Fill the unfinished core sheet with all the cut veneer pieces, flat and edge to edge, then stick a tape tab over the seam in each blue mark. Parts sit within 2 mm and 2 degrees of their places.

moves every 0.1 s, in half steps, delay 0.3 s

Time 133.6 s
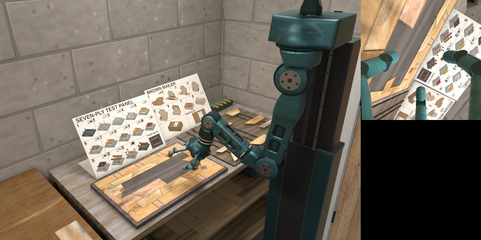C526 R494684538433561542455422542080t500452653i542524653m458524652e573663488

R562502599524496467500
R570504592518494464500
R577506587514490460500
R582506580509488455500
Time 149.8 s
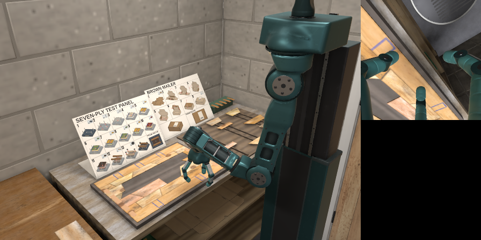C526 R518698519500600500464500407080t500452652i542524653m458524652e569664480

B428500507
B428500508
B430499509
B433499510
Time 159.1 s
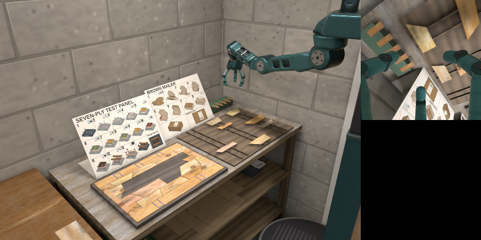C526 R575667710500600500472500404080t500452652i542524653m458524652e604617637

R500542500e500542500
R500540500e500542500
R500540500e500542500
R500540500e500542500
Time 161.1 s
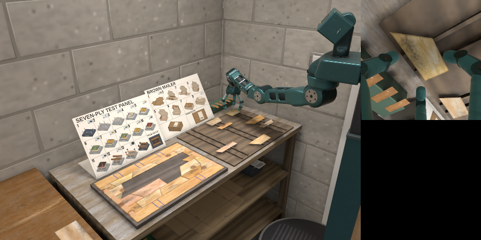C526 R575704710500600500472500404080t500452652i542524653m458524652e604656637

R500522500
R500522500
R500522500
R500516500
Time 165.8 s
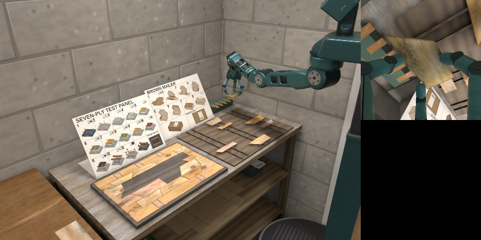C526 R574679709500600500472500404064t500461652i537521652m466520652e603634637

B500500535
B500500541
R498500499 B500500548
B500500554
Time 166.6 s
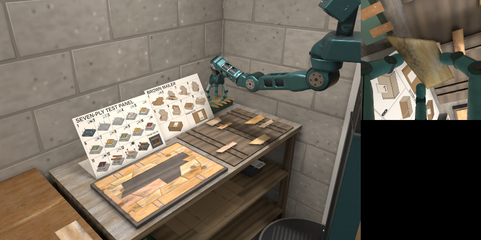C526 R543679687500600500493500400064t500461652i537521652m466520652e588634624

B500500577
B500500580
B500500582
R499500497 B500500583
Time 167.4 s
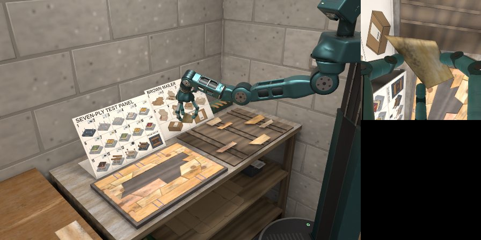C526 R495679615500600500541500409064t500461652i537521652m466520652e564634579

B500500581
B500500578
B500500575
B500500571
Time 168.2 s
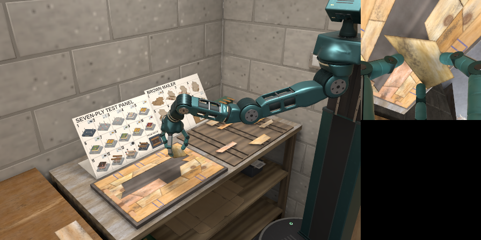C526 R485679538500600500576500435064t500461652i537521652m466520652e563634537

B500500543
R499500502 B500500536
B500500529
B500500522
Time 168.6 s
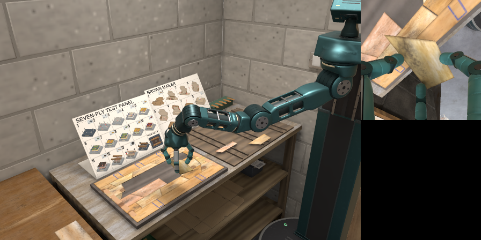C526 R491679510500600500586500448064t500461652i537521652m466520652e567634521

R499500502 B500500515
R498500504
B505500501
B517500500
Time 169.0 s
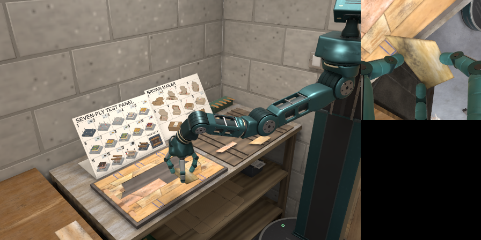C526 R495679496500600500590500456064t500461652i537521652m466520652e571634512

B532500500
R495506493 B544500500
B553500500
B559500500
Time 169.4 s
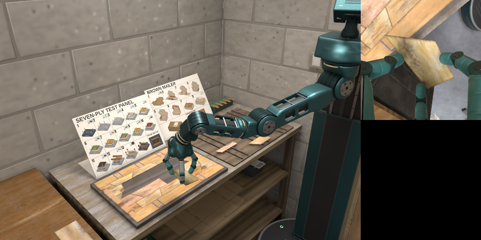C526 R491678491500600499590500456064t500461652i537521652m466520652e566634506

B559500501
B554500501
B547500501
B536500500
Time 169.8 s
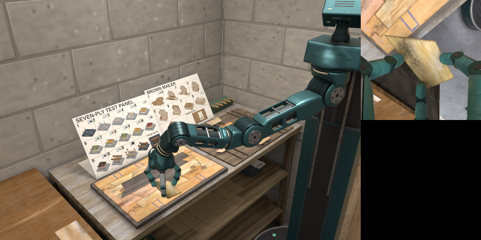C526 R473679473500600500590500456064t500461652i537521652m466520652e550634489

B521500500
hold
hold
hold
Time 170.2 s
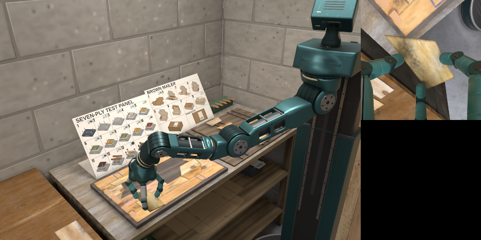C526 R462680461501600500590499457064t500461652i537521652m466520652e540634479

hold
hold
hold
hold
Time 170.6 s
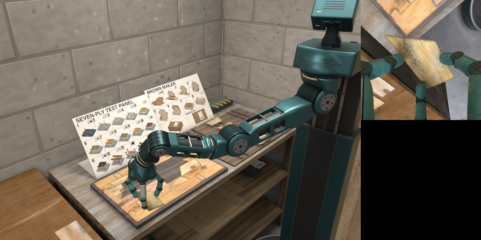C526 R463679462500600500590500456064t500461652i537521652m466520652e539634477

hold
hold
hold
R503506513500506500500
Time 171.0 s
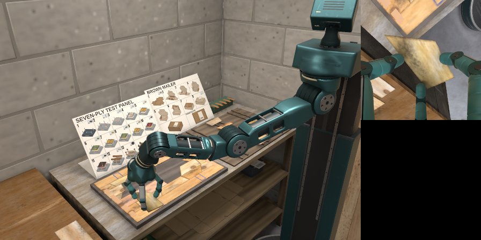C526 R463679461500600500590500457064t500461652i537521652m466520652e539634477

R506512528500514500500
R511518553498524499500
R515522571498532499500
R518528583499540497500
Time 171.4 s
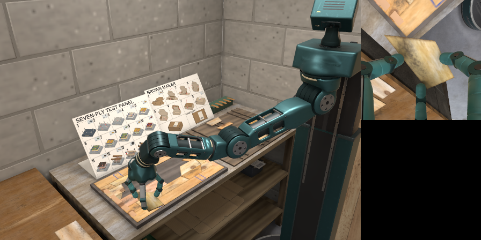C526 R463680463500600500589500454064t500461652i537521652m466520652e539635478

R517530590499544497500
R518530592501546498500
R519530591501546498500
R519530591500546496500
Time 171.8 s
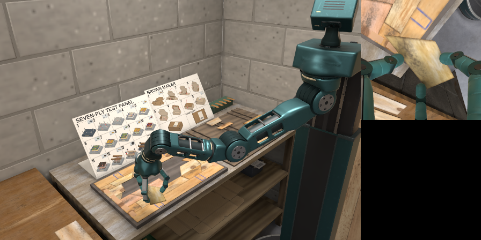C526 R466685479501600498574498433064t500461652i537521652m466520652e540643484

R521530591500546496500
R521528591501546498500
R519528591501546498500
R520520589502546496500
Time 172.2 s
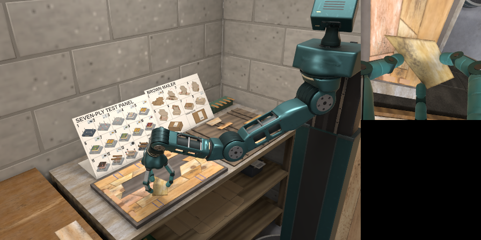C526 R470692501502600497542497409064t500461652i537521652m466520652e540649496

R521514591502548496500
R521512591501548498500
R521514590499548497500
R521520583500544496500
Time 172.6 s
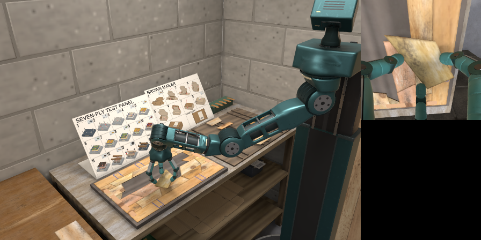C526 R475697521503600497508497400064t500461652i537521652m466520652e540650506

R517526572502540496500
R511530548501526498500
R505528525500514500500
R503516508
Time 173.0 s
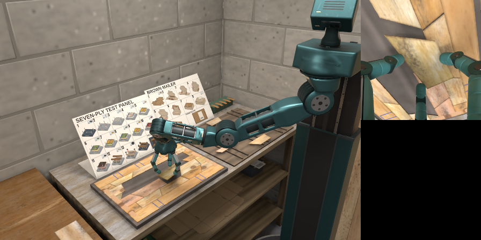C526 R479702539504600496475497403064t500461652i537521652m466520652e538645516

hold
R501500498
hold
hold
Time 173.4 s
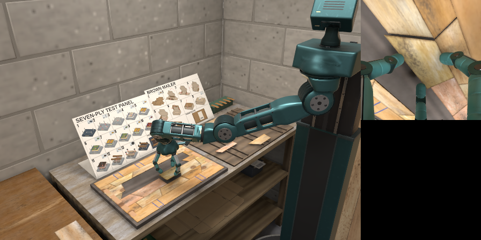C526 R480706542504600496469497405064t500461652i537521652m466520652e537644518

R497506501
R497510501503500499500
R499512502
R500514500500500500500
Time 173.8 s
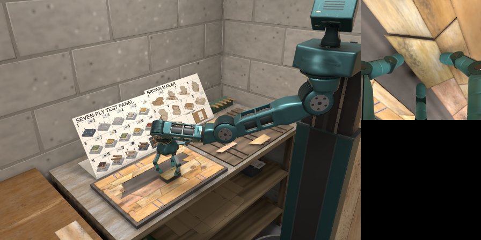C526 R480706542504600496469497405064t500461652i537521652m466520652e537643518

R500512500
R500508500
R500504500
hold
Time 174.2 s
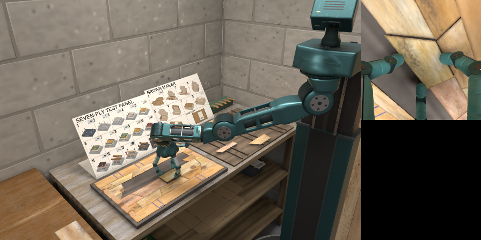C526 R479709542504600496469498405064t500461652i537521652m466520652e536641518

Rt500499501i497498500m501500500
R500500500t500495501i501501500m496502500
Rt500492501i504502500m493504501
Ri505503500
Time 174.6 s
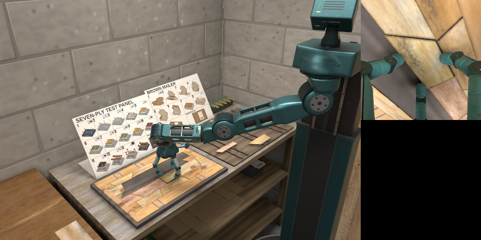C526 R479709542504600496469498405064t500461652i537521652m466520652e536641518

hold
Ri502501500m498501500
hold
hold
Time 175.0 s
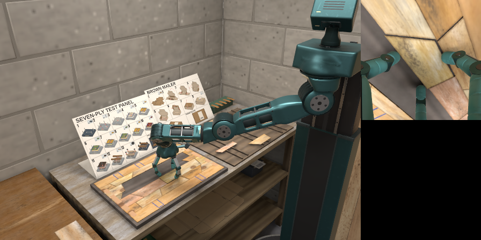C526 R479709542504600496469498405077t500453653i541524652m460523653e536641518

R505500496
R509500491
R510500489
R507500490
hold
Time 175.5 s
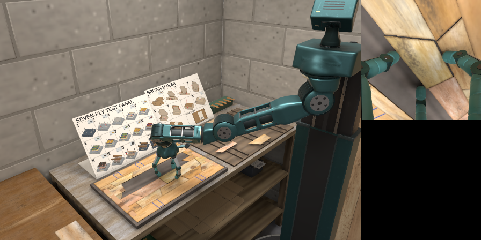C526 R480709541504600496469498405078t500453653i541524652m459524653e538644518

hold
R503500499
R502498501
R501492503
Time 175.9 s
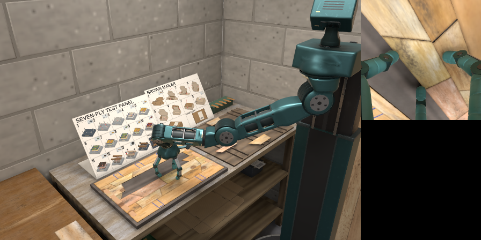C526 R481709540503600497469498405079t500452653i541524652m458524653e539647517

R501484503
R499474502t500501499
R500466500
R500464500
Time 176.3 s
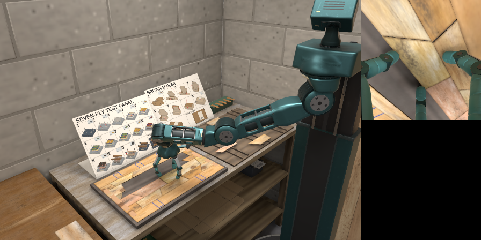C526 R481708541504600496469498405079t500452653i541524652m458524653e538646517

R500468500
R500478500t500499501
R500486500
R500494500
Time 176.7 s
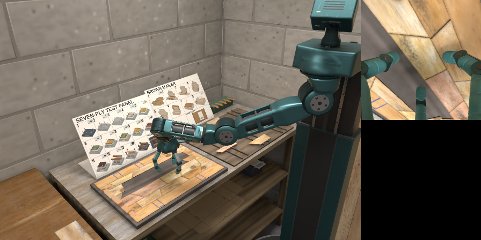C526 R481701541504600496469498405078t500453652i541524652m458524653e538646517

hold
hold
hold
B500500496
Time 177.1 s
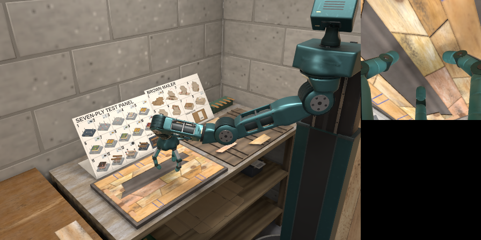C526 R480699541504600496469498405079t500452653i541524652m458524653e538645517

B500500486
B500500470
R501500503 B500500455
B500500443
R503500504 B500500435
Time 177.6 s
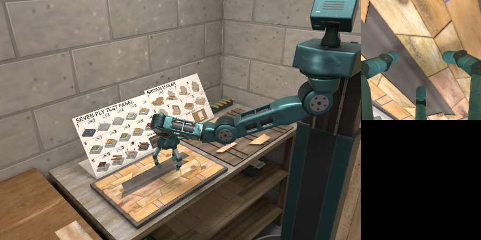C526 R481699545504600496466498406079t500452653i541524652m458524653e538645519

R501500503 B500500430
B500500428
R500498500 B500500430
B500500437
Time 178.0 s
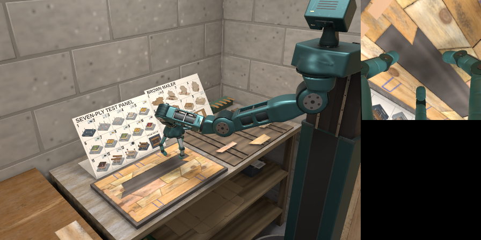C526 R488699571503600496450498413079t500452653i541524652m458524653e539645534

B500500446
B500500459
R499500497 B500500473
R497500496 B501500488
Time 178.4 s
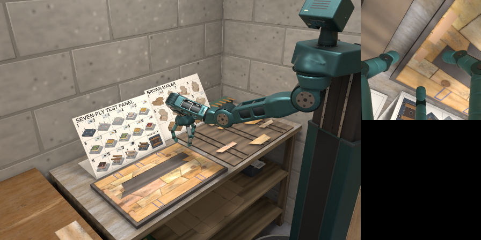C526 R502699601502600495433498426079t500452653i541524652m458524653e544645555

R497500496 B508500498
R497498496 B521500501
B532500501
B532500500
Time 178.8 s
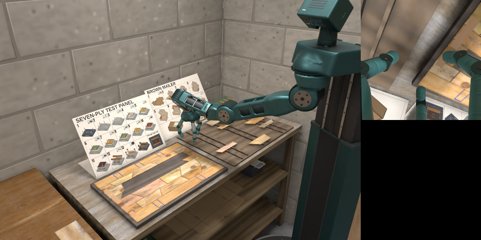C526 R505699606501600495429497430079t500452653i541524652m458524653e545645559

B520500500
B507500497
B500500490
B498500479
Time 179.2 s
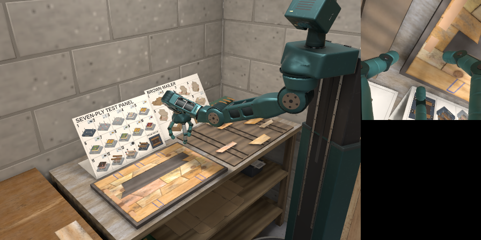C526 R491699601503600495429498430079t500452653i541524652m458524653e534645555

R501500503 B499500468
B500500458
B500500450
R504500502 B500500442
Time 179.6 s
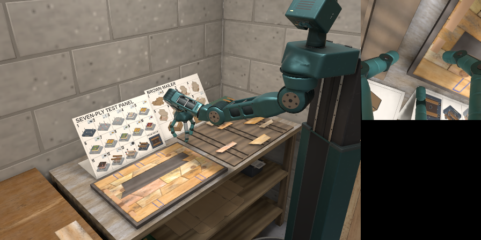C526 R499698609501600495425498434079t500452653i541524652m458524653e536645560

B500500434
B500500429
B500500425
B500500422
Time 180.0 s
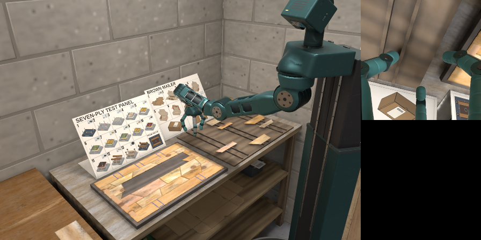C526 R516699628501600495415498447079t500452653i541524652m458524653e545645573

R500500500 B500500420
B500500420
B500500420
B500500422
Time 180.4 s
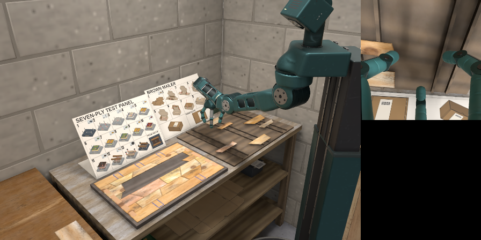C526 R540699646500600495406498466079t500452653i541524652m458524653e555645585

B500500427
B500500432
B500500439
B500500446
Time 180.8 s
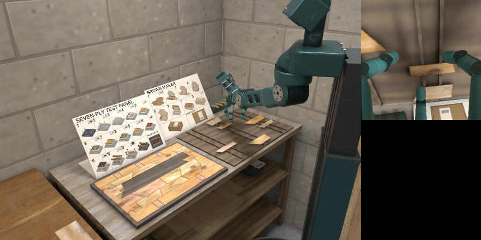C526 R573699661498600495401498489079t500452653i541524652m458524653e573645597

B500500454
R498500499 B500500463
R496500498 B500500474
B500500484
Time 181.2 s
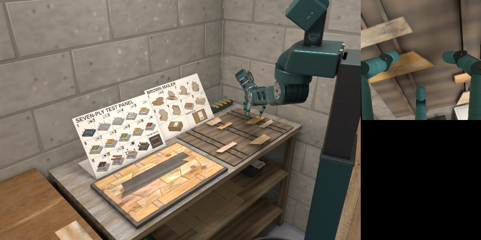C526 R601699666497600495400498508079t500452653i541524652m458524653e592645605

R496498500
hold
hold
hold
